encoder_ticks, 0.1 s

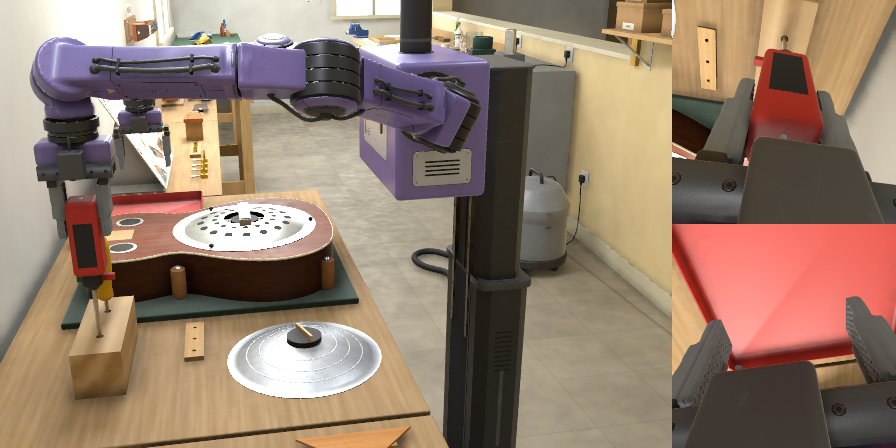R joints 102 48 73 70 -47 -104 -37, 607 -353 140, 0 0 -100, 100 0 0, 94. L joints 117 40 58 56 79 110 -115, 626 379 228, 1 0 -100, 100 0 1, 46. Torso joints 786. Base. Camera 439 1378 552, -15 -93 -32, -99 17 -2
3212,2591,2882,2839,1511,867,1626,94,3375,2503,2714,2684,2944,3296,738,46,786,0,0,2048

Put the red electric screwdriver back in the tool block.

3212,2592,2882,2841,1511,867,1626,94,3375,2506,2714,2690,2944,3294,742,36,786,0,0,2048
